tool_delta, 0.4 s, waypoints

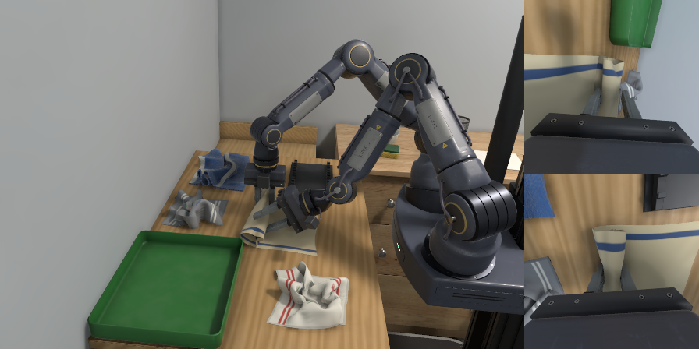R 22 690 1161, 0 100 0, 99 0 -14, 26. L 15 669 1039, -86 50 11, -50 -86 7, 36. Base. Camera 706, 1 46 89, 100 -2 0

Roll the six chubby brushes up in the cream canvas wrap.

R500500500500500500497 L501499482500500500499 B500500500
